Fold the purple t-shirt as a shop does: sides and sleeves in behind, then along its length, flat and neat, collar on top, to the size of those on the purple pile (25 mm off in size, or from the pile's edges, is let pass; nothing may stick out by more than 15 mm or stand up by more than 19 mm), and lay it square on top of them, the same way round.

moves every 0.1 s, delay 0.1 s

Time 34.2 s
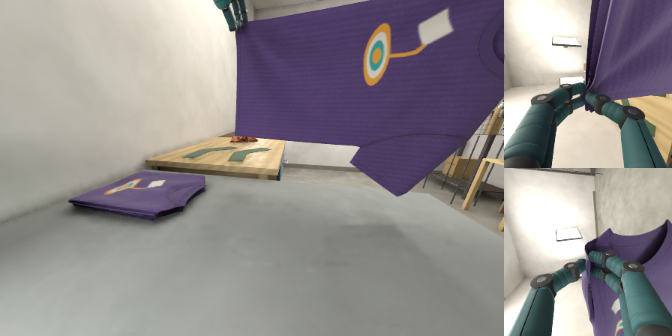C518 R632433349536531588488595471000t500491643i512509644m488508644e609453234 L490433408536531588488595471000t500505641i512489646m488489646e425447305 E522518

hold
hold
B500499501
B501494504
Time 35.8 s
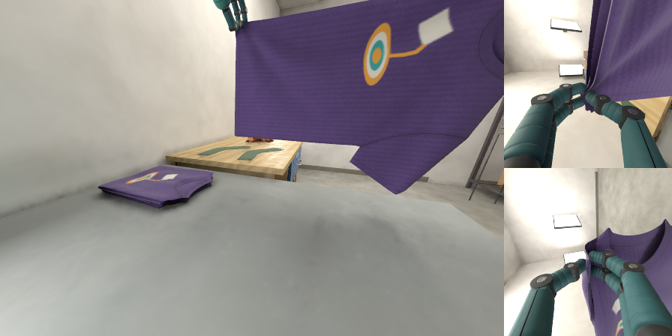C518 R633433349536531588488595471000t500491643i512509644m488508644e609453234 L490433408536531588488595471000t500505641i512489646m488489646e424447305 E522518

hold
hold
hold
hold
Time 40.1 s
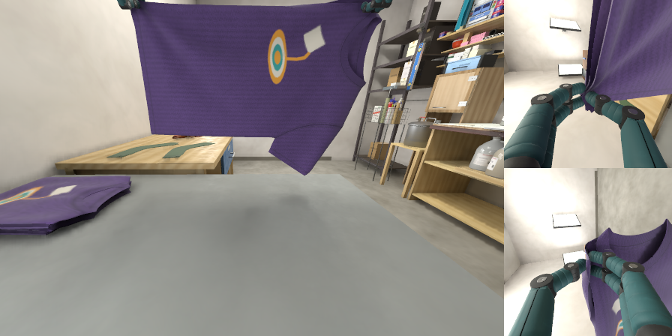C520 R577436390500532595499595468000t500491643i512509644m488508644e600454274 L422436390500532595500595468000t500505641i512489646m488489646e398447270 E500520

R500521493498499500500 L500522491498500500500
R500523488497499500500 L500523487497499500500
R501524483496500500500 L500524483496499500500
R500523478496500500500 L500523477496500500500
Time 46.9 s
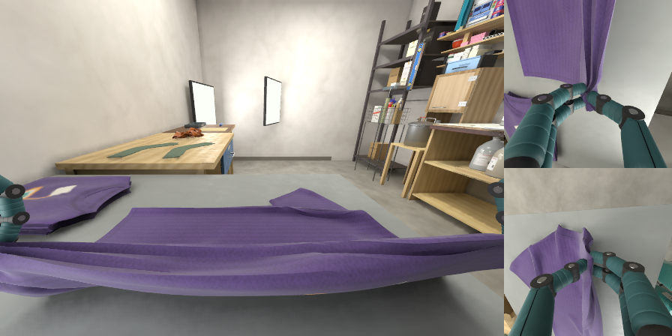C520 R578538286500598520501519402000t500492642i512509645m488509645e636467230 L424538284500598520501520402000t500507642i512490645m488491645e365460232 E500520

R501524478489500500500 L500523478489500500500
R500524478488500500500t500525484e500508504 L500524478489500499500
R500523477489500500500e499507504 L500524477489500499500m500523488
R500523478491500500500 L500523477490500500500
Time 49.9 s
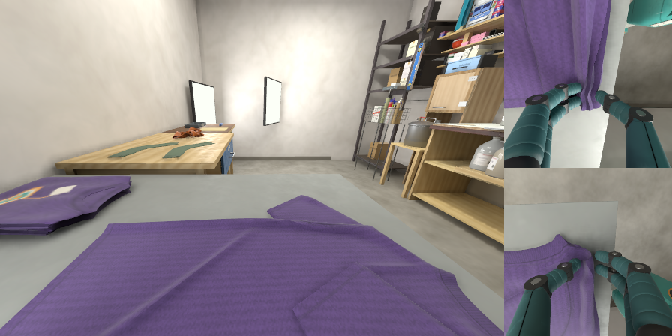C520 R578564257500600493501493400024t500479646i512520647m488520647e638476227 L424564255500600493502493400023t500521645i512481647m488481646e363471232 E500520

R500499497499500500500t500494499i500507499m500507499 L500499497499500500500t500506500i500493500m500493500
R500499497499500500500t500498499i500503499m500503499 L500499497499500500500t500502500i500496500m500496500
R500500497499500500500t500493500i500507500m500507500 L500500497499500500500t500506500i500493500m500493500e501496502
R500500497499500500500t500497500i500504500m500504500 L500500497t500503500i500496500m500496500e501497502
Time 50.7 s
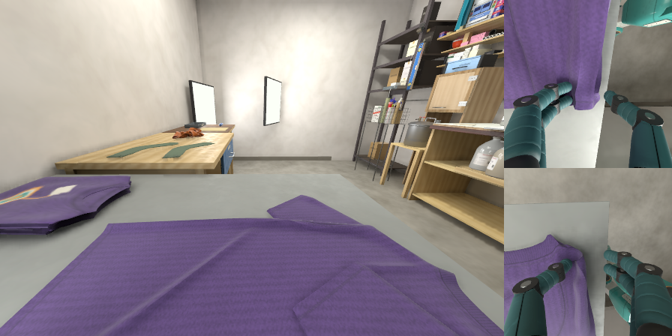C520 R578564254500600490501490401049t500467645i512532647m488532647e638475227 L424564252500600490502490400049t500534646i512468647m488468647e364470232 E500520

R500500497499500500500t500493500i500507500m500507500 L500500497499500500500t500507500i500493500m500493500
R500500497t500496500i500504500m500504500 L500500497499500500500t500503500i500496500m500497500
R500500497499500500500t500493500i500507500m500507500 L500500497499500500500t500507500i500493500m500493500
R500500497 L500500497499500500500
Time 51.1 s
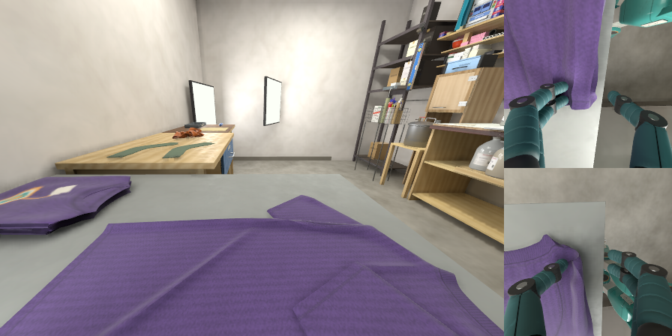C520 R578564253500599489501489401061t500460645i512538647m488538647e638475227 L424564251500599489502489401060t500539646i512462647m488462647e363470232 E500520

R500500498499500500500
R500499500 L500499500
R500496501 L500496501499500500500
R500491502 L500491503
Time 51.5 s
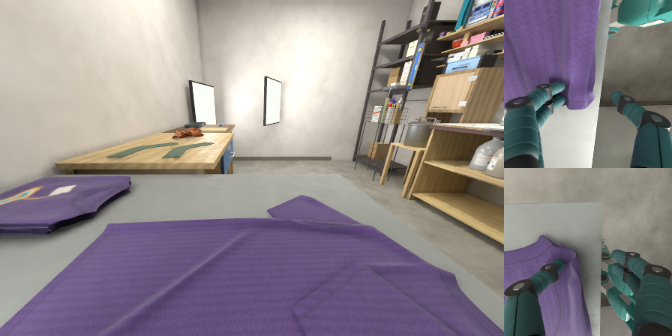C520 R578564252500599488501488401069t500456645i512542647m488543647e638475227 L424563250500599488502488401069t500544646i512458647m488458647e363470232 E500520

R500483505499500500500 L499483505499500500500e500496495
R500476508 L499477507499500500500e498501490
R500473512499500500500 L500473511e497500491
R500472516 L500472515
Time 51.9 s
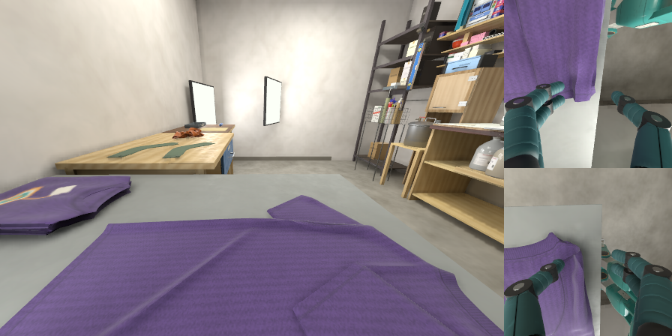C520 R578557254500599487501487401070t500456645i512542647m488543646e638471226 L424557252500599487502487401069t500544646i512458647m488457647e363469229 E500520

R500472521500500500500 L500472521
R500473526501500500500 L499473526501500500500
R500475527502500500500 L499474527502500500500
R500475528503500500500 L500474527502500500500
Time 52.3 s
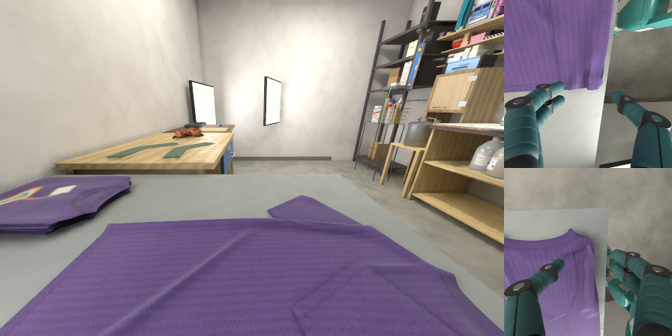C520 R578543264500599488501488401070t500456645i512543647m488543646e636466229 L424543262501599488502488401069t500544646i512458647m488457647e363465230 E500520

R499475527503500500500 L500475527503500500500
R499474526503500500500 L500475527503500500500
R500474526504500500500 L500474526504500501500
R500475525504500500500 L500474525504500501500
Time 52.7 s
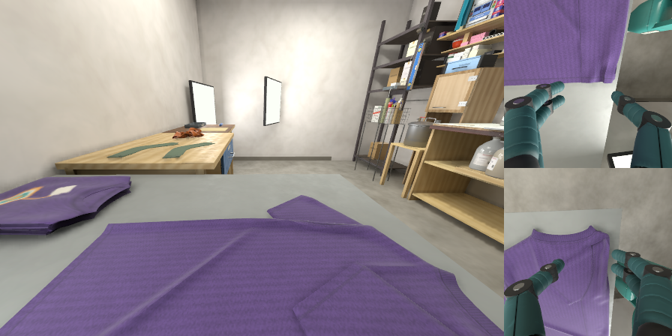C520 R578534274500600491501491400070t500456645i512543647m488543646e635465232 L424534272501600491501491400069t500544646i512458647m488457647e364463233 E500520

R500476524504500500500 L499476523505500500500
R500478522504500500500 L499479522505500500500
R500484517504500500500 L500484517504500500500
R500490511 L501490511
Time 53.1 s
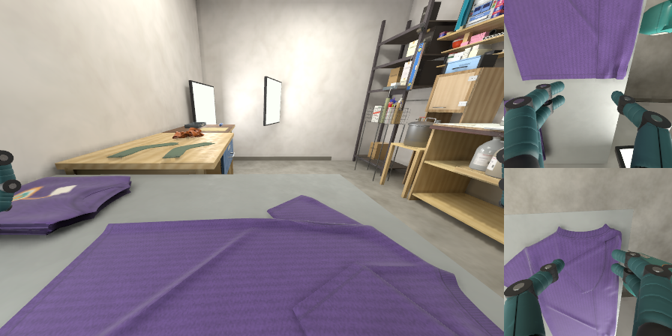C520 R578522285500600498501498400070t500456645i512543647m488543646e634464237 L423522283500600499502499400069t500544646i512458647m488457647e366461237 E500520

R500495505 L500495505501500500500
R500498501501500499500
hold
R500500500
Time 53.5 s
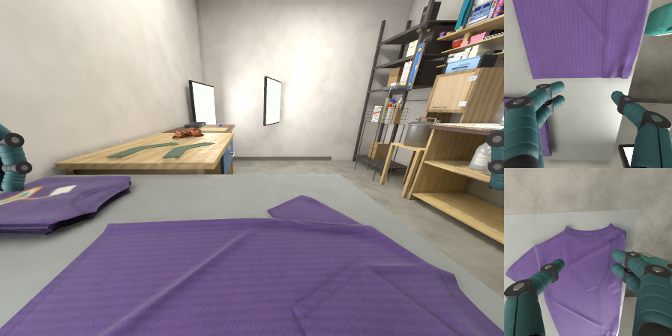C520 R578520287500600500501500400070t500456645i512543647m488543646e633464237 L424520285500600500501500400069t500544646i512458647m488457647e366461237 E500520

hold
R500506501499500501500e501504502 L500506500499500500500e499506503
R500516500498500501500e502514506 L500515500498500500500e498517507
R500525500497500500500e504524509 L500525500498500500500e496528510
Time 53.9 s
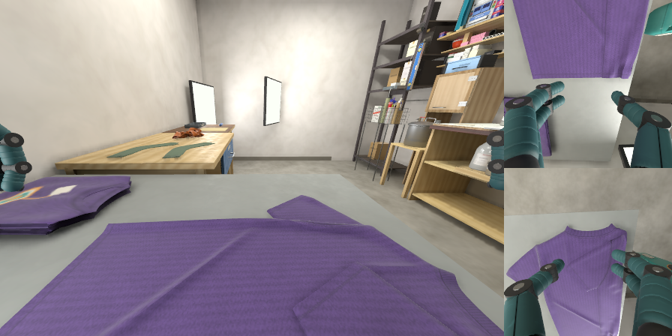C520 R578521287500600500501500400070t500456645i512543647m488543646e633463238 L424521285500600500502500400069t500544646i512458647m488457647e366461237 E500520

R500527500e504527507 L500526501499500500500e495530508
R500527499e504526504 L500526500e496529506
R500521499e503520502 L500520500e496522503
R500517500501500500500e502516501 L500518499501500500500e497519502
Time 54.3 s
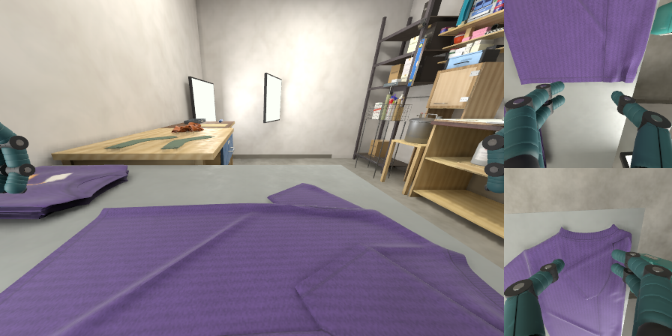C520 R578521288500600497501497400070t500456645i512543647m488543646e635463241 L424521286500600497501497400069t500544646i512458647m488457647e365463241 E500520

R500516500e502515501 L500516500e497518502
R500515500e502514500 L500515500501500500500e498517501
R500514500e501513500 L500514500e499516500
R500514500501500500500e501513498 L500515500501500500500e499517500
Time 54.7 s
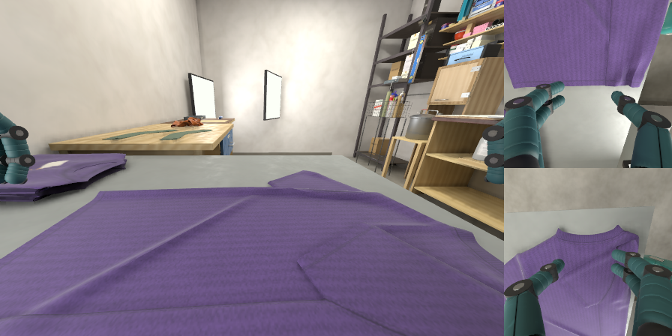C520 R578518289500600498501498400070t500456645i512543647m488543646e636459243 L424518287500600498501498400069t500544646i512458647m488457647e364460243 E500520

R500513500502500500500e500513497 L500513500501500500500e499518499
R500507501e500509497 L500507500501500500500e498515500
R500500500e500504499 L500501500501500500500e499508500
Re500500500
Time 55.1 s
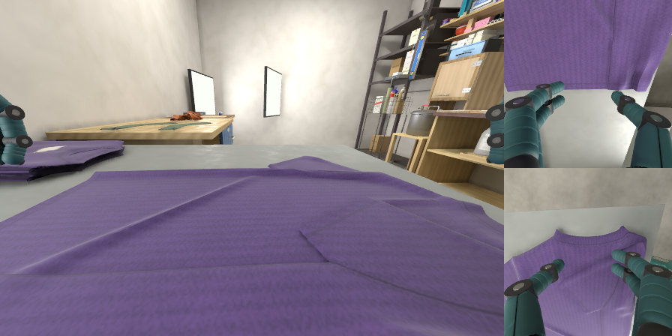C520 R578512290500600500501500400070t500456645i512543647m488543646e636453244 L424512288500600499501499400069t500544646i512458647m488457647e363456245 E500520

R500502500 L500501500
hold
hold
R499501502t500502500i500498500m500498500 L500501502t500498500i500501500m500502500
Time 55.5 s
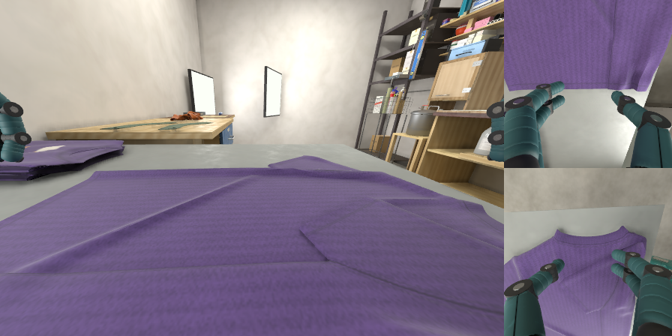C520 R578512290500600500501500400070t500456645i512543647m488543646e636454244 L424512288500600500501500400069t500544646i512458647m488457647e363457244 E500520

R498501505t500507500i500495500m500495500 L500501503t500493500i500505500m500505500
R496501510t500504500i500497500m500497500 L500502506t500496500i500503500m500503500
R494502514t500511499i500491499m500491499 L499502509t500488498i500509499m500509499
R492502520t500503500i500498500m500498500 L499502512t500497500i500502500m500502500
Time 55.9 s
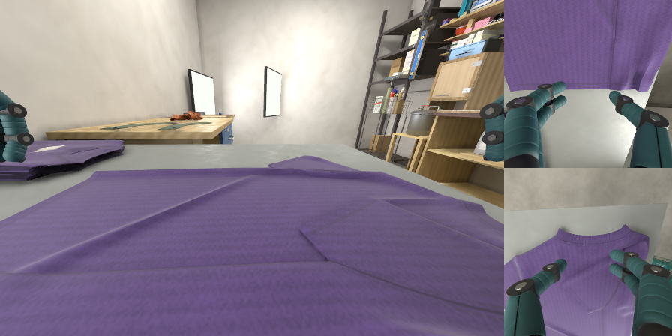C520 R577512292500600500501500400062t500460645i512539647m488540647e636458247 L424512289500600500501500400062t500539646i512460647m488460647e363459246 E500520

R490502525t500499500 L499503515t500501500
R487503530 L499503519i500498500
R485504534i500502500e482520535 L499503521
R484504536i500501500m500501500e481511533 L499503522
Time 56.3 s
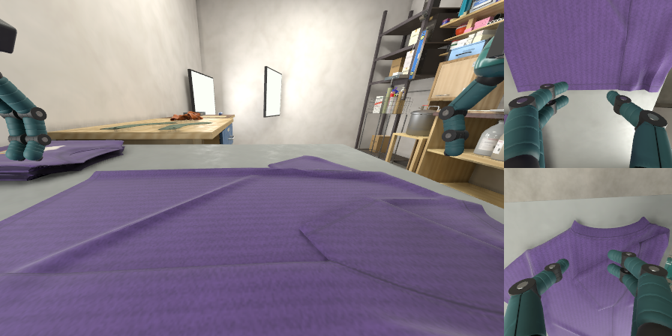C520 R572513304500600499501499400059t500462645i512537646m488537646e629472263 L423513297500600500501500400058t500538645i512463647m488463647e365466253 E500520

R484503536e481504530 L498504522t500501500
R484504536501500500500e481501528 L499504521
R485503537 L499503522
R485503536e478504526 L499504522
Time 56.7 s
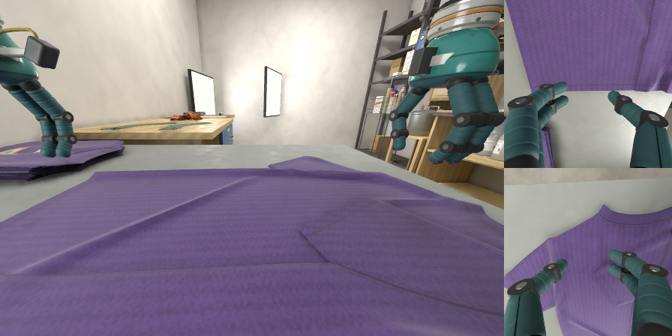C520 R565515320500600499501499400060t500461645i512538646m488538646e620473276 L423515306500600500501500400059t500539645i512462646m488463647e368472259 E500520

R485503536e478497524 L499503522
R485503536e477497523 L499503522500500500500e508502513
R485503536 L498503522e507497512
R484503536 L499503522e508499513
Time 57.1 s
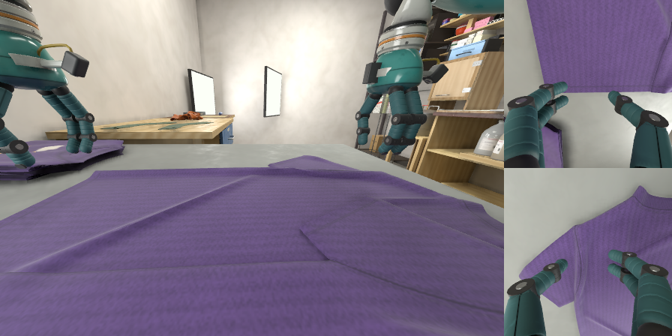C520 R558516336500600499501499400060t500461645i512538646m488538646e610473287 L422516316500600499501499400059t500539645i512462646m488463647e371473265 E500520

R485504536 L499504522
R485503536 L499503522
R485503536 L499503522
R484503537 L498503522
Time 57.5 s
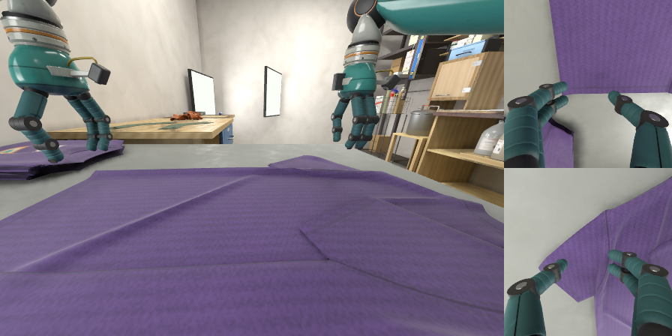C520 R553517349500600499501499400060t500461645i512538646m488538646e600474294 L422517324500600499501499400059t500539645i512462646m488463647e374474269 E500520

R484503536 L498503521e509499512
R486502532 L499503519e507494509
R489502527502500499500 L499502517e507495509
R491502522 L500502513
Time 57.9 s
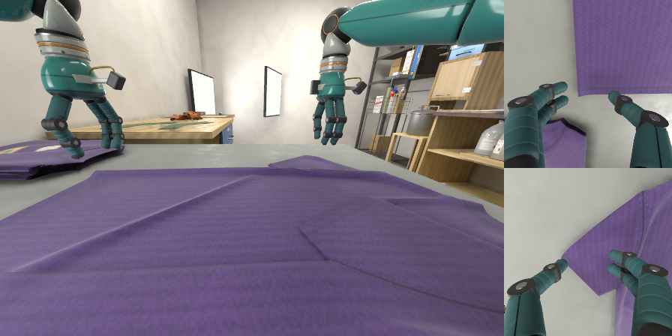C520 R546518366500600499501499400060t500461645i512538646m488538646e580472302 L421518334500600499501499400059t500539645i512462646m488463647e378474275 E500520

R493502517 L500502510
R495500512 L499501507
R497500507 L500501504
hold
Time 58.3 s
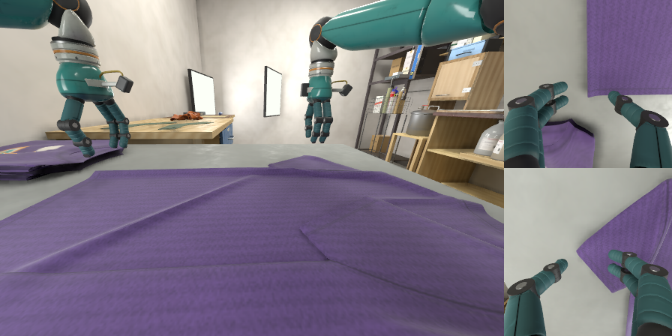C520 R543518372500600500501500400060t500461645i512538646m488538646e573470304 L421519338500600500501500400059t500539645i512462646m488463647e380474277 E500520

hold
hold
R500502499t500502500i500498500m500498500 L499500500
R500503499t500509499i500493499m500493499
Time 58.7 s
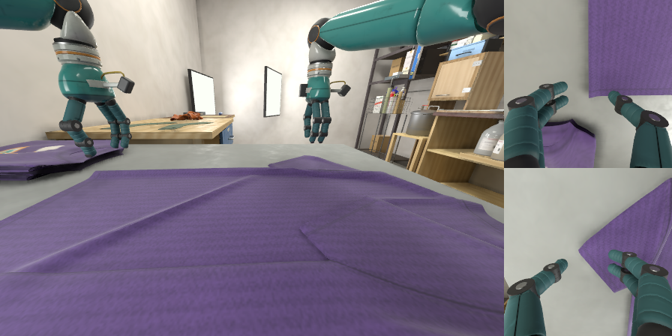C520 R543518372500600500501500400060t500461645i512538646m488538646e572470304 L421519338500600500501500400059t500539645i512462646m488463647e380475277 E500520

R500505498t500502500i500498500m500498500
R500506497t500512498i500490499m500490499
R500508496t500502501i500498501m500498501
R500509496t500507500i500495500m500495500
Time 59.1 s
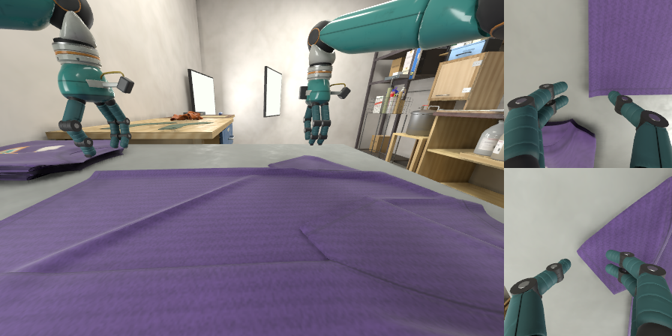C520 R542520372500600500501500400050t500467645i512533646m488533646e573471304 L421519338500600500501500400059t500539645i512462646m488463647e380475277 E500520

R500510496t500516496i500487497m500487497
R500510497t500503500i500497500m500497500
R499509498t500496501i500501501
R499509499m500505502
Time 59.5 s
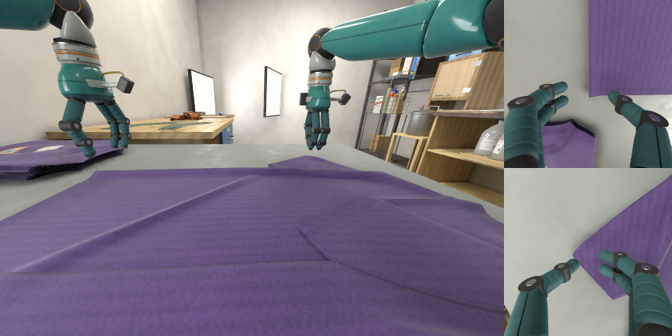C520 R543525370500600501501501400029t500478644i512524645m488524645e576475303 L420519338500600500501500400059t500539645i512462646m488463647e380475277 E500520

R499510499t500495501
R500510499i500501500
R500510499
R500509499
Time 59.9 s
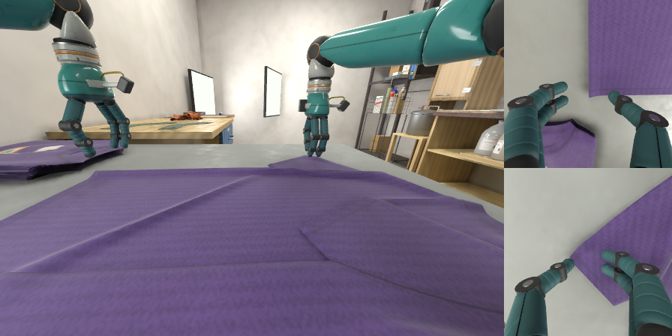C520 R542528370500600500501500400040t500471645i512528647m488528647e576476303 L420519338500600500501500400059t500539645i512462646m488463647e380475277 E500520

R499509500
R500508500
R500507500
R500504500
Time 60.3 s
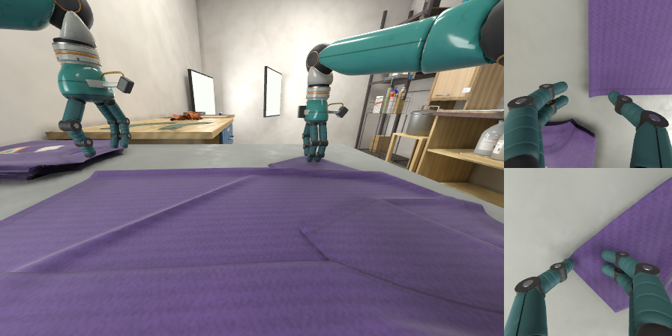C520 R542532370500600500501500400040t500471645i512528647m488528647e576478303 L420519338500600500501500400059t500539645i512462646m488463647e380475277 E500520

hold
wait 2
Rt500507498i500495499m500495499
Rt500513497i500490498m500490498
Rt500518495i500486497m500486497
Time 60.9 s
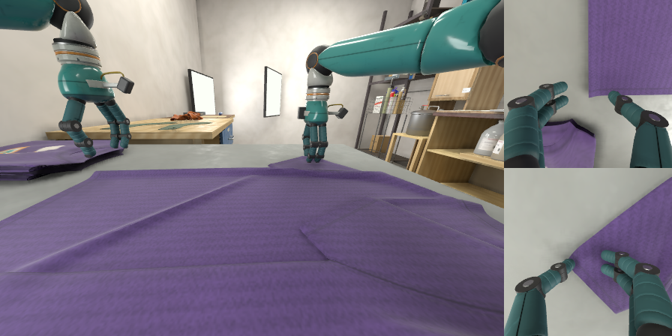C520 R542532370500600500501500400035t500474644i512526646m488526646e576478303 L421519338500600500501500400059t500539645i512462646m488463647e380475277 E500520

Rt500517494i500486496m500486496
Rt500510497i500490498m500490498
Rt500502501i500496500m500496500
Rt500497503i500500502m500500502
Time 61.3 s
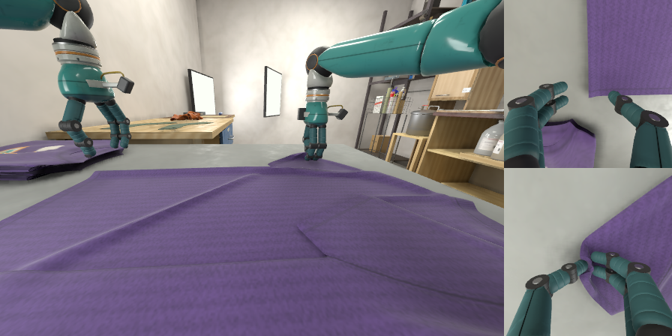C520 R542533369500600500501500400004t500492639i512512643m488512643e576479303 L421519338500600500501500400059t500539645i512462646m488463647e380475277 E500520

Rt500494503i500503502m500503502
Rt500491504i500507503m500507503
Rt500489504i500509503m500509503
Rt500490503i500509503m500509503
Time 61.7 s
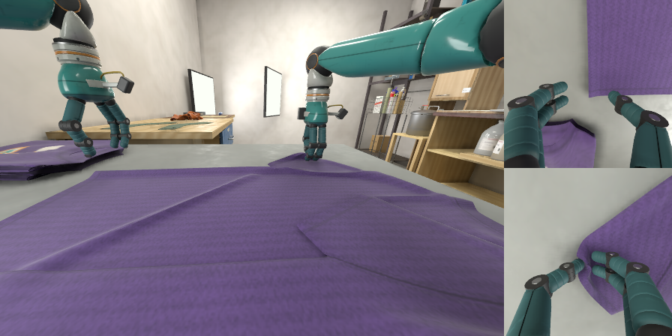C520 R542533370500600501501501400013t500484644i512514645m488514645e576479303 L421519338500600500501500400059t500539645i512462646m488463647e380475277 E500520

Rt500492502i500509502m500509502
Rt500494501i500508501
Ri500507501m500507501
Rt500499500i500502501m500502501
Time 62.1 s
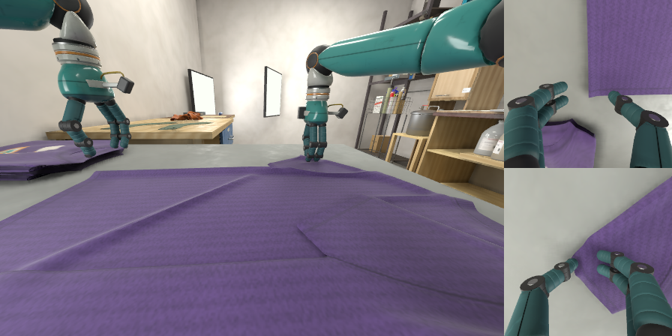C520 R542532370500600501501501400029t500476646i512522646m488521646e576478303 L420519338500600500501500400059t500539645i512462646m488463647e380475277 E500520

Rt500507498i500495499m500496499
Rt500515495i500489497m500489497
Rt500522492i500483495m500484495
Rt500521491i500483494m500483494
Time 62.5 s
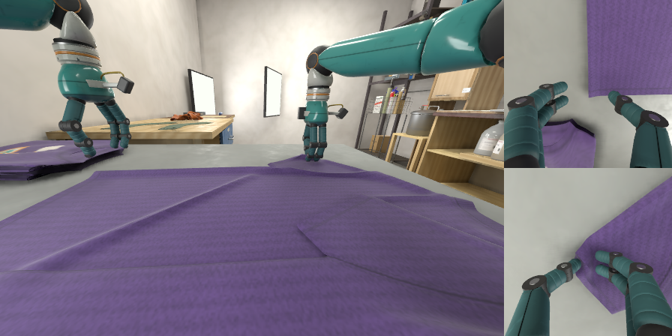C520 R542533370500600500501500400015t500485643i512516645m488516645e576478303 L420519338500600500501500400059t500539645i512462646m488463647e380475277 E500520

Rt500513495i500488497m500488497
Rt500504499i500494499m500494499
Rt500501501i500497500m500497500
Rm500497500
Rt500502501i500498500
Rt500505499i500495499m500495499
Rt500515493i500487495m500487495
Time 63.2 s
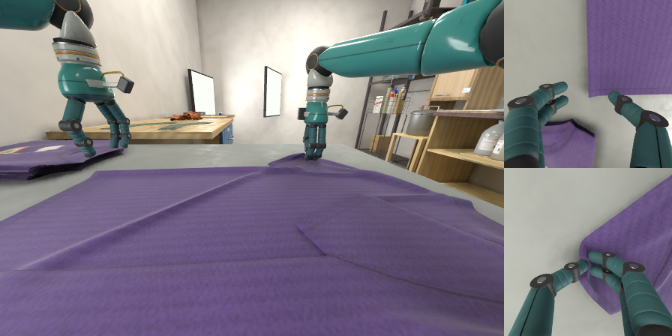C520 R542533369500600500501500400000t500494642i512508644m488508644e576479303 L421519338500600500501500400059t500539645i512462646m488463647e380475277 E500520

Rt500523486i500480490m500480490
Rt500523485i500479489m500479489
Rt500523485
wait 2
R500499500
R500496500
R500490500
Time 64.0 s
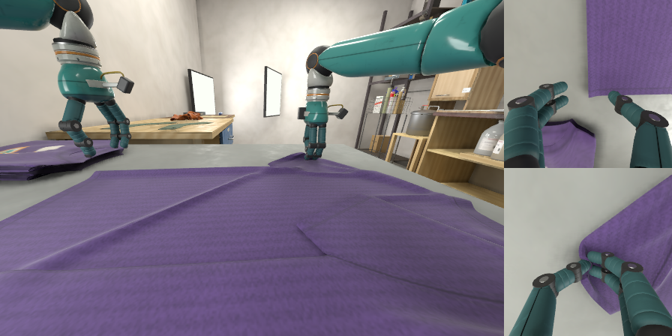C520 R542532369500600500501500400000t500495642i512507644m488507644e576479303 L421519338500600500501500400059t500539645i512462646m488463647e380475277 E500520

R500485500
R500481499
R500479498
R500478497
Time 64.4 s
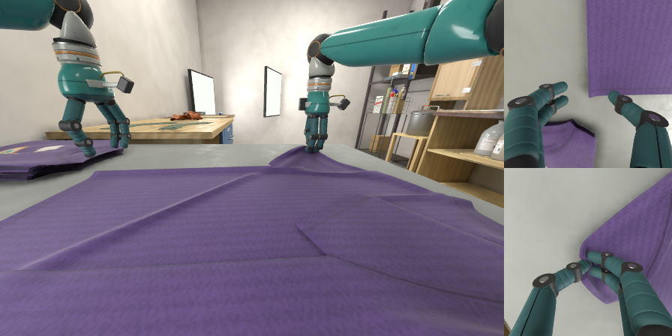C520 R542525369500600501501501400000t500495642i512507644m488507644e577475303 L421519338500600500501500400059t500539645i512462646m488463647e380475277 E500520

R500479497e504487500
R500479495
R500479493
R500479492
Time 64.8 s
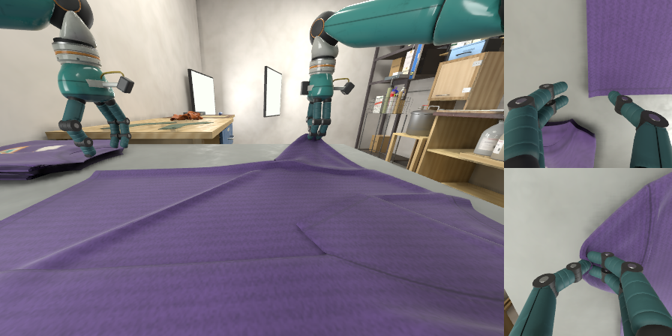C520 R542516367500600501501501400000t500495642i512507644m488507644e578471303 L421519338500600500501500400059t500539645i512462646m488463647e380474277 E500520

R501479491
R500480491
R500481490
R500482489e509487497
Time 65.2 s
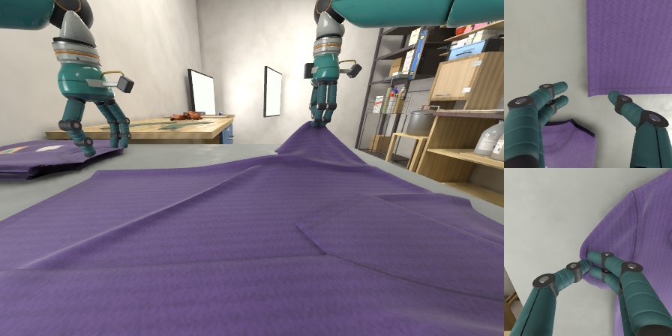C520 R542508363500600501501501400000t500495642i512507644m488507644e581467302 L421519338500600500501500400059t500539645i512462646m488463647e380474277 E500520

R501482488e511484496
R500484488e509488496
R500487489e508490496
R500491492e506489497
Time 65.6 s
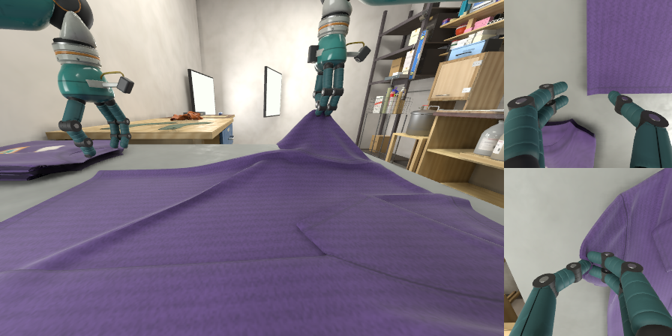C520 R542500358500600501501501400000t500495642i512507644m488507644e586462300 L421519338500600500501500400059t500539645i512462646m488463647e380475277 E500520

R500495495e504492498
R500498498e502496499
hold
hold
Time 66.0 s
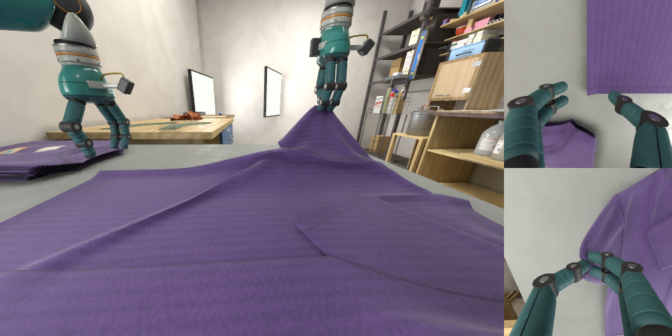C520 R542499356500600501501501400000t500495642i512507644m488507644e588459300 L421519338500600500501500400059t500539645i512462646m488463647e380475277 E500520

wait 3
R500500500
hold
Lt500498500i500502500m500502500
L500501500t500496500i500503500m500503500
L500502500t500499500i500502500m500502500
L500504499t500495500i500504500m500504500
L500506499t500487498i500510499m500510499
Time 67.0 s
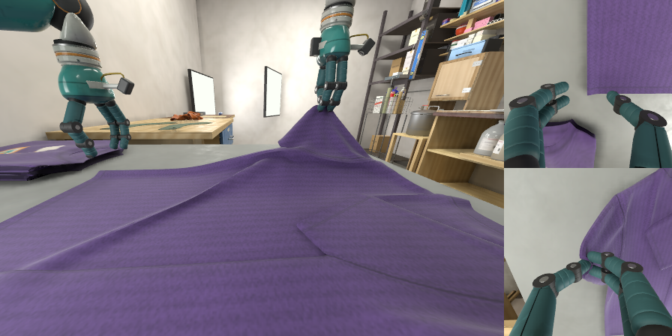C520 R542499356500600501501501400000t500495642i512507644m488507644e588459300 L420520338500600500501500400055t500537645i512464646m488465647e380475277 E500520

L499508499t500496500i500504500m500504500
L500510499t500491499i500508499m500508499
L500510499t500502501i500501500m500500501
L500509499t500499501i500501501m500502501
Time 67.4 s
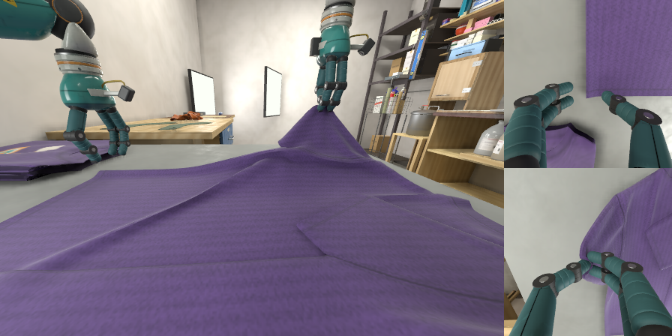C520 R542499356500600501501501400000t500495642i512507644m488507644e588459300 L420523338500600500501500400039t500528645i512472646m488472646e380476276 E500520

L499509499t500499500i500501500m500501500
L499509499t500499500i500501500
L500509500
L500509500t500501500
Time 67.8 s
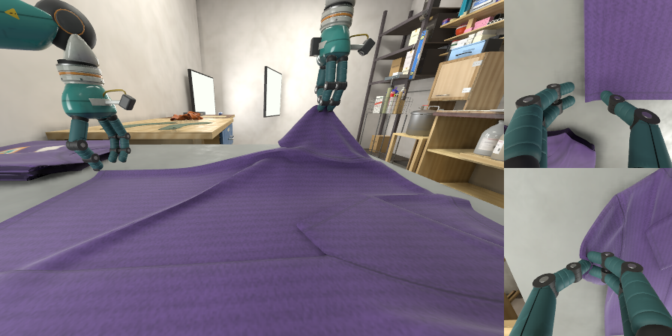C520 R542499356500600501501501400000t500495642i512507644m488507644e588459300 L420528338500600500501500400037t500527645i512472646m488473646e379478276 E500520

L500510499
L500510499
L500509500
L499508500
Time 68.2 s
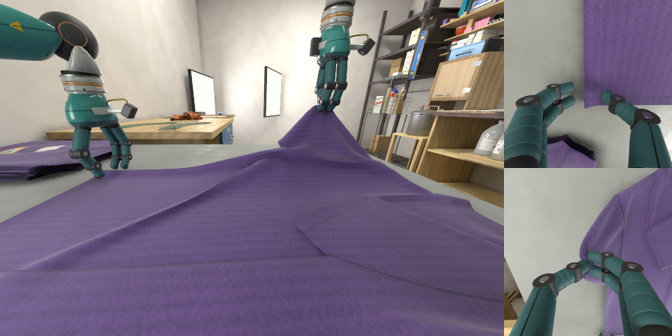C520 R542499356500600501501501400000t500495642i512507644m488507644e588459300 L420531337500600500501500400038t500528645i512472646m488473646e379479275 E500520

L499506500
hold
L500502500
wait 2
Lt500500501
hold
L500502499t500493499i500505499m500505499
